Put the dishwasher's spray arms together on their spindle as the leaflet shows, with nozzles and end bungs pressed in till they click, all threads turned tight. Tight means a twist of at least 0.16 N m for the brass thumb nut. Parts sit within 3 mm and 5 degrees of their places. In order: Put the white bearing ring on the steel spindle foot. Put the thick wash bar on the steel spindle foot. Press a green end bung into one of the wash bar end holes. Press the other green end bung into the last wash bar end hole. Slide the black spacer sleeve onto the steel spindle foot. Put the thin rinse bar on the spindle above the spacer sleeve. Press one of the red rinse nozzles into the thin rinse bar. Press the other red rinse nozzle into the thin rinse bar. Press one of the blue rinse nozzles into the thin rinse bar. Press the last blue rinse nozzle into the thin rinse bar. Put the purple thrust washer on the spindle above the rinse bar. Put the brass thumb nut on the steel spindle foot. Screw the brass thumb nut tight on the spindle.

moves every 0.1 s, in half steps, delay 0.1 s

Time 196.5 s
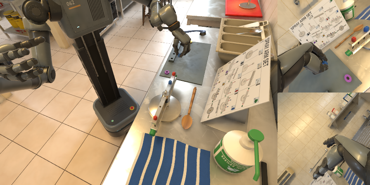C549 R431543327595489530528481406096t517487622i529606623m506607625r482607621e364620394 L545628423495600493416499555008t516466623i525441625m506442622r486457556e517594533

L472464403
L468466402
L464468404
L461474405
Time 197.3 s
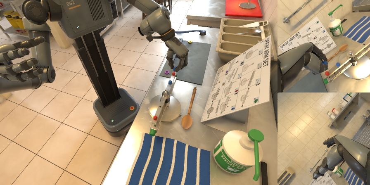C549 R431543327595489530528481406096t517487622i529606623m506607625r482607621e364620394 L530616381495600492416500555008t516466623i525441625m506442622r486457556e525599487

L453496406
L453500406
L453504408t504485496m500501500
L453512410
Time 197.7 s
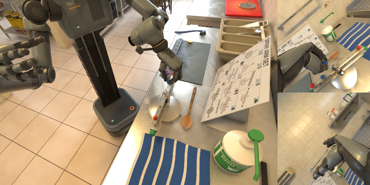C549 R431543327595489530528481406096t517487622i529606623m506607625r482607621e364620394 L519615360495600493416500555008t516466623i525441625m506442622r486457556e520596465

L456524415
L467538437
L480548461e477500476
L492544483
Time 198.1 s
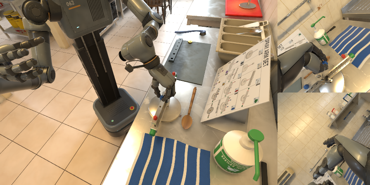C549 R431543327595488530528481406096t517487622i529606623m506607625r482607621e364620394 L511621344495600493416500555008t516466624i525441625m506441623r486457556e511593450

L500534498
L501520504t504488496i499513495m500500499
L500506502t504491497i499512496m500499500
hold
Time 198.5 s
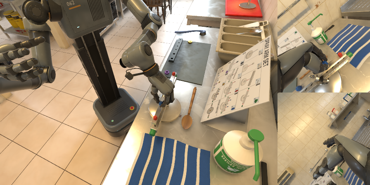C549 R431543327595489530528481406096t517487622i529606623m506607625r482607621e364620394 L510627343495600492416500555009t517466624i525441625m506441622r486457556e509594449

Li499511496
hold
hold
L501504504496500499500t503488497m500501500
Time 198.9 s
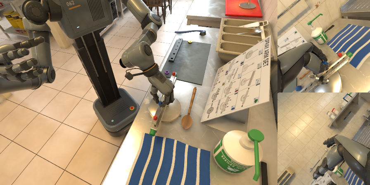C549 R431543327595488530528481406096t517487622i529606623m506607625r482607621e364620394 L510627343495600492416500555010t518467624i525441625m506441623r486457556e509594449

L499506506492500497500
L499508506494500497500
L500508502498500498500i499511496
L498510500503500496500t502488496i499512496
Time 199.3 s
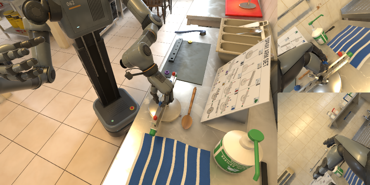C549 R431543327595489530528481406096t517487622i529606623m506607625r482607621e364620394 L510628344496599488416503555009t518467624i525441625m506441623r486457556e510596452

L498510498505500497500
L499506496t502487496
L499504496
L497502495
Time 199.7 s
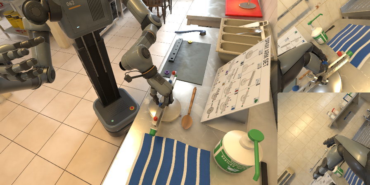C549 R431543327595488530528481406096t517487622i529606623m506607625r482607621e364620394 L510630343498600490416504555009t517467623i525441626m506441623r486457556e509596450

hold
Lt504489497
Lt503491498i499511496
hold
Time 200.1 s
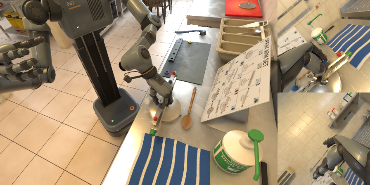C549 R431543327595489530528481406096t517487622i529606623m506607625r482607621e364620394 L509630342498600490416504555009t517467623i525441626m506441623r486457556e508596450

hold
L500502498t503490497m500499500
L500506500t504484495i499513495m500502499r500500501
L500510502498500502500t504478492i499516494m500505498
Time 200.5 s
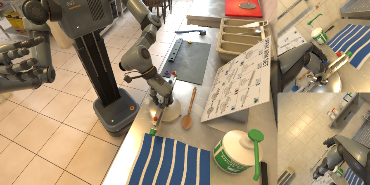C549 R431543328595488530528481406096t517487622i529606623m506607625r482607621e364620394 L510630342498600490416504555009t517467624i525441625m506441623r486457556e508596450

L502514502495500503500t505475491i498518493m500506497
L504518503t505473489i498520492m500507497
L504520503498500502500t506471487i498522490m500509496
L504522503498500502500
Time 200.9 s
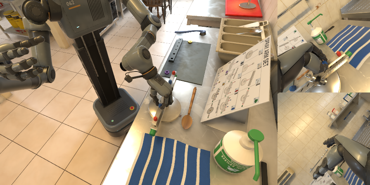C549 R431543328595488530528481406096t517487622i529606623m506607625r482607621e364620394 L510631343497599487416504555007t517466623i525441625m506442622r486457557e509597451

hold
Lt505472488
L502508500498500502500
L502504502495500503500
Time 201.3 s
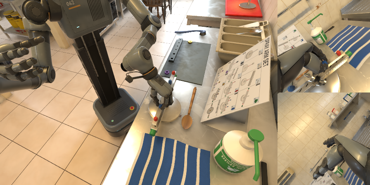C549 R431543328595488530528481406096t517487622i529606623m506607625r482607621e364620394 L510632343496599486416505555007t517465623i525441625m506442622r486457557e509598452

L502500502495500503500
L502498500
L502496500498500502500
Lt504478492i498519492m500505497r500500499
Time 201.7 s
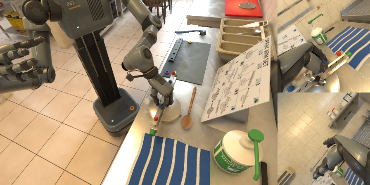C549 R431543327595489530528481406096t517487622i529606623m506607625r482607621e364620394 L510632343495598483416505555007t517465623i525441625m506442623r486457557e510599454

Lt504481493i499518493m500504498
L500500500
hold
hold
Lt504481493i499517493
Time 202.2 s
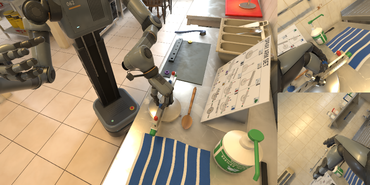C549 R431543327595489530528481406096t517487622i529606623m506607625r482607621e364620394 L510632343494598483416505555008t517466623i525441626m506442623r486457556e510599454

Lt502491497i499508497m500502499
Lt500501500i500499500m500499500
hold
Lt500501500i500499500m500498500
Lt500502500i500498500m500498500
Lt500503500i500497500m500496500
Lt500509500i501489499m500490501r500502504
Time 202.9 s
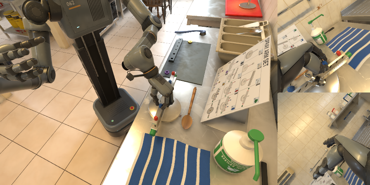C549 R431543327595488530528481406096t517487622i529606623m506607625r482607621e364620394 L510632343494598483416505555014t517469623i525438626m506440623r486457556e510599454

Li501491499m500490501r500501505
Lm500494501r500501505
Li500499500m500498501r500501506
Lr500501505
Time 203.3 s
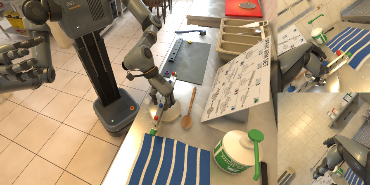C549 R431543327595488530528481406096t517487622i529606623m506607625r482607621e364620394 L510632343494598483416505555031t517477623i526429625m506430624r487459561e510599454

Lr500501504
L500490500
L500472500
L500466500
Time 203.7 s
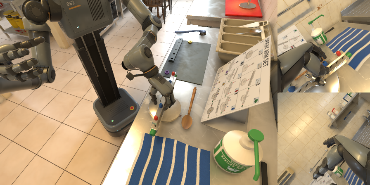C549 R431543327595488530528481406096t517487622i529606623m506607625r482607621e364620394 L510630343494598483416505555031t517477623i526429625m506430624r487460566e510599454

L500474502
L500486502
L500494500
hold
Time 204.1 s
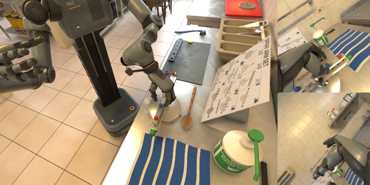C549 R431543327595488530528481406096t517487622i529606623m506607625r482607621e364620394 L510625343494598483416505555031t517477623i526429625m506430624r487460566e510597453

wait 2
Lt500501501i500498501m500501500
Lt500509502i501489502m500510494
Lt500522501i502477501m500522477
Lt500530499i502474499m500522463
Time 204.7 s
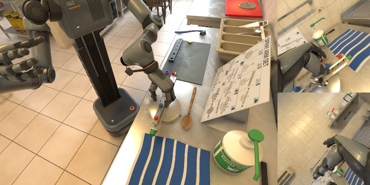C549 R431543327595488530528481406096t517487622i529606623m506607625r482607621e364620394 L510625343494598483416505555037t516483625i526422627m506437620r487460566e510597453

Lt500526497i502478497m500512463
Lm500505475
Lm500501490
Lm500501495
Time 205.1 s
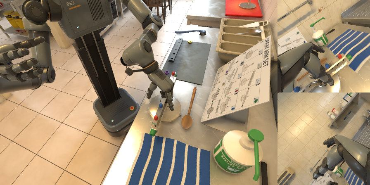C549 R431543327595488530528481406096t517487622i529606623m506607625r482607621e364620394 L510625343494598483416505555069t516512622i529396624m506455578r487460566e510597453

hold
Lm500501499
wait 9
L509500522500498500500t501491502i500504501e514502518
L517502547500496502500t500485502i499509501e524510540
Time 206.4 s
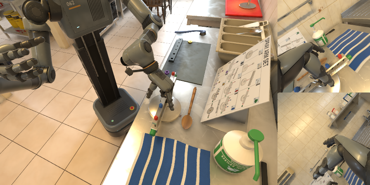C549 R431543327595488530528481406096t517487622i529606623m506607625r482607621e364620394 L510625343494598483416505555070t516512622i529396624m506456575r487460566e510597453

L530502573500494502500t500484497i499511500e531520563
L537500592500494502500t500488494i499507499e535522580
L540500601500494502500t501489488i500504498
L541498603502494502500t501488487i500506492
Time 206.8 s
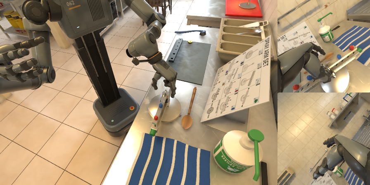C549 R431543327595489530528481406096t517487622i529606623m506607625r482607621e364620394 L517625360494598482414504551043t517493619i527410626m506456575r487460566e517601466

L541498603501494504500i499510485
L539498603501494504500t499497495i499510485
L537502607502494502500t499498499i499506493e515496605
L533508606500494502500t500494499i500502503m500500499e510490609
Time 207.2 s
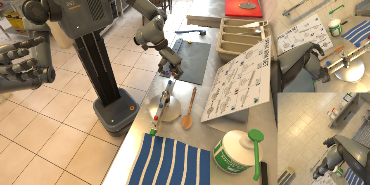C549 R431543327595488531528481406096t517487622i529606623m506607625r482607621e364620394 L526625383492598481412502547027t517483608i527422610m506456575r487460566e522604488

L525522605500494502500t500499500i500501499
L517538602502494502500t500498499i500502498
L510554595502494502500t501492498i500509495m500500498r500500498
L505566588502496502500t502484496i499517493m500500497r500500497
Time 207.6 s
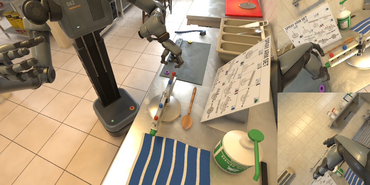C549 R431543328595489531528481406096t517487622i529606623m506607625r482607621e364620394 L531631405492598480410501543023t517480607i527425610m506456574r487460566e521602513

L500574583502496502500t500504501i500499500m500500501r500500501
L497576574500496502500
L497574558500496502500e470492556
L498566540500496502500e477496533
